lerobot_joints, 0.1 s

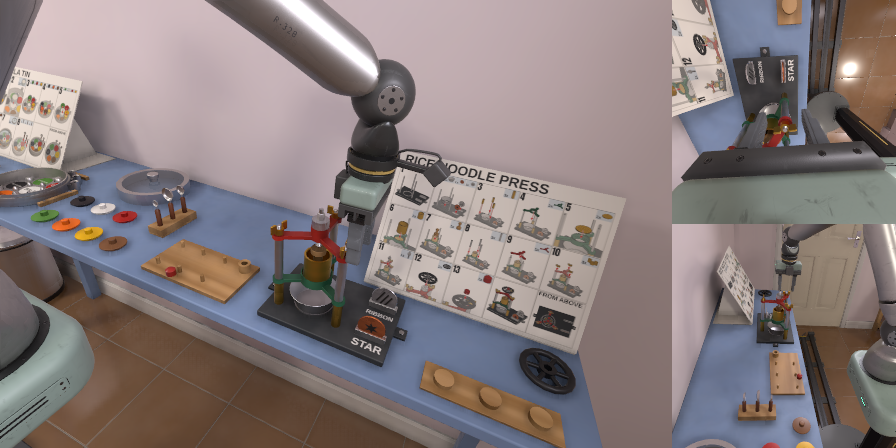R joints 38 26 -16 96 8 59 30, 375 -400 198, 0 0 -100, -100 -6 0, 50. Torso joints 518. Base. Camera -41 -518 490, 80 31 -51, 41 -91 9
{"j1.pos": 37.7, "j2.pos": 25.7, "j3.pos": -16.3, "j4.pos": 96.5, "j5.pos": 8.2, "j6.pos": 59.0, "j7.pos": 30.1, "grip.pos": 45, "t1.pos": 518.1, "forward.pos": 0.0, "left.pos": 0.0, "turn_left.pos": 0.0}

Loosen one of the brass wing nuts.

{"j1.pos": 37.9, "j2.pos": 25.9, "j3.pos": -16.3, "j4.pos": 96.1, "j5.pos": 8.2, "j6.pos": 59.2, "j7.pos": 29.9, "grip.pos": 45, "t1.pos": 518.1, "forward.pos": 0.0, "left.pos": 0.0, "turn_left.pos": 0.0}
